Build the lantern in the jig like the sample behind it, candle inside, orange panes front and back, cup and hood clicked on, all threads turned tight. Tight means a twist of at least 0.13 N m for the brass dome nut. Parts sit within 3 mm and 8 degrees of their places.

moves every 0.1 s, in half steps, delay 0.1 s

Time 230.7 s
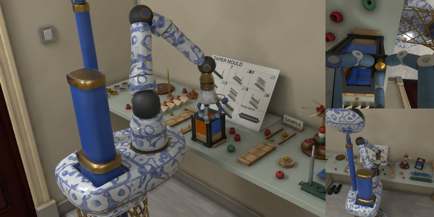C525 R538692622499600500410499457024t500481632i517510633m483510632e479573618

R500498500501384501500
R501500499500384500500
R501500499500384500500
R500500500501384501500
R500500500501384501500
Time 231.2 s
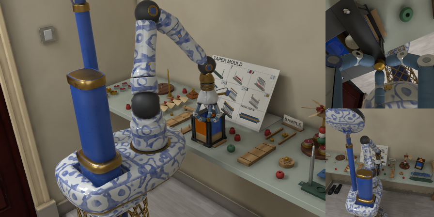C525 R538692622499600499494499400024t500481632i517510633m482510632e486569608

R500498500501382501500
R500498500500382500500
R500500500501384499500
R500500500501384501500
R500500500501384501500
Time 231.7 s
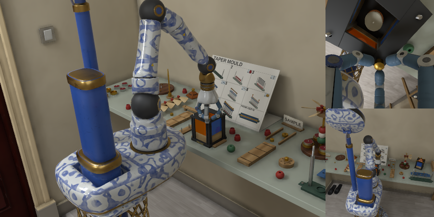C525 R538692622499600500585500447024t500481633i517510633m482510632e491567601

R500500500501384501500
R500500500501384501500
R500500500500384500500
R500500500500384500500e505498493
R500498500500382500500
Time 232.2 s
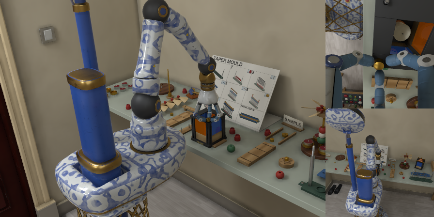C525 R538692622499600499587501550024t500481633i517510633m482510632e493566598

R500500500501384501500
R500500500501382501500
R500500500500384500500
R500498500500384500500
R500500500501382501500
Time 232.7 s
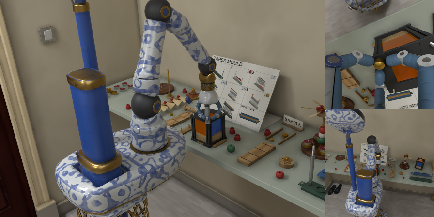C525 R538692622499600499498501600024t500481633i517510633m482510632e496566595

R500500500501382501500
R500500500500382500500
R500498500501382499500
R500500500503384500500
R500500500501384501500
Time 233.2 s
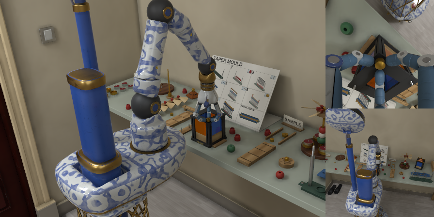C525 R538692622499600500411499545024t500481633i517510633m482510632e498566592

R500500500500384500500
R500500500501390499500t500503500i497498500m502499500e500500497
R499500499500430500500t500505500i495497500m504498500
R500500500500474500500t500505500
Rt500504500i495497499m504498500
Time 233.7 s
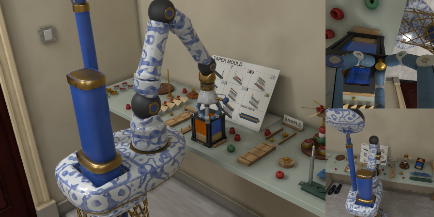C525 R538692622499600499407499463018t500484633i515508633m485509632e498566591

Rt500501500i500500499m504498500
Rt500501499i497498498m502499499
R500500500t500504496i492495494m507496495
Rt500506496i489494493m508495494
R500498500500508500500
R500498500500548500500i491495494
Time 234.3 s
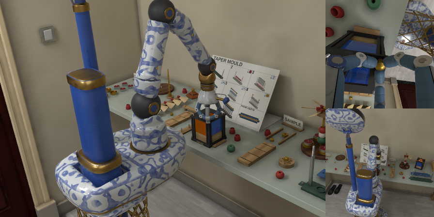C525 R538692622499600500406499466013t500486632i513508632m487507632e498566591

R500498500500590500500
R500498500500612500500i491494494m508496494
R500498500499618501500t500506496i489494493m509495493
R500498500499620501500t500507495i488493491m510494492
R500500500497618500500i487493491m510494492
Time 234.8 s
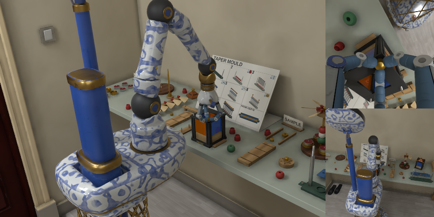C525 R538692622498600500418499558013t500486632i513507633m488507632e497566593

R500498500499616499500
R500498500500618500500i487494491
R501498501500618500500
R501498501500618500500
R501498501499618499500
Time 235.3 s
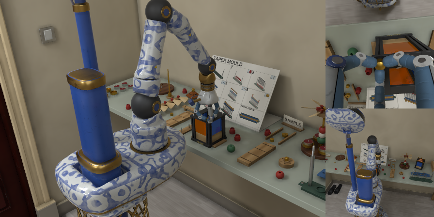C525 R538692622499600500512500599013t500486632i513507632m488507631e495566595

R501498501500618500500
R501498501500618500500e488502516
R501498501500618500500
R501498501499618499500
R500498500499616499500
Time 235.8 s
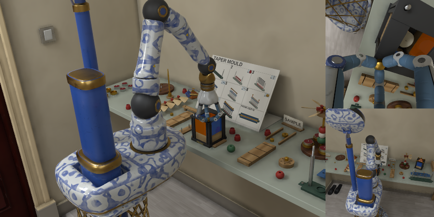C525 R538692622499600500593501536013t500486632i513507632m488506631e493567599

R501498501500616500500
R501498501500618500500
R501498501500620500500
R500500500499618499500
R501500499499616499500
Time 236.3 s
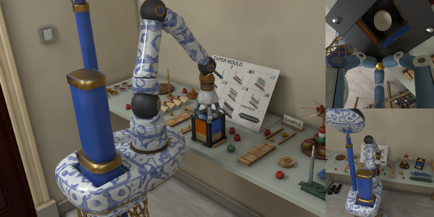C525 R538692622499600500576501435013t500486632i513507632m487507631e490567603

R503498500499618499500
R503498500500618500500e478508530
R501498501500618500500
R500498500499618501500
R500498500497616500500
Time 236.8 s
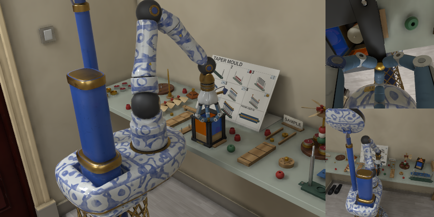C525 R538692622498600500478500402013t500486631i513507632m487507631e485570610

R500498500499618499500
R500498500499618499500
R500498500500618500500
R500498500499608501500e467534553
R500498500499568501500
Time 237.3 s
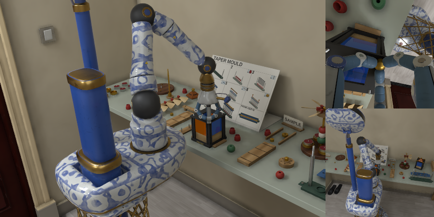C525 R538692622499600500404499471013t500486631i513507632m487507631e478576622

R500498500499526499500
R500498500
Rt500505497i491495494m507495495
Rt500503498i493496496m505497497
Rt500501500i497499499m502499499
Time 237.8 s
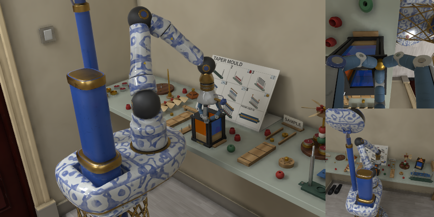C525 R538692622499600499402499483013t500486632i513507633m487507632e476577624

Rt500499500i500500499m500500499
Ri501501500m499501500
Rt500498499i501501499m499501499
Rt500498499i501501499m498501499
Rt500497499i502501499m497501499
Rt500498500m498501500
R500500500501492501500i502501500
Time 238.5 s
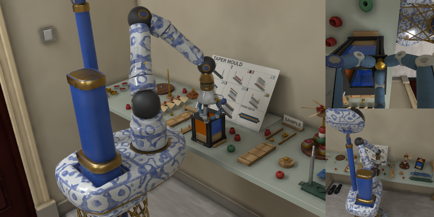C525 R538692622499600499402499483020t500482631i516509632m484509631e476577624

R500500500501452501500t500499501m499501501
R501500499500408500500t500499501
R500498500500384500500t500499501
R500498500500380500500
R500500500501380501500
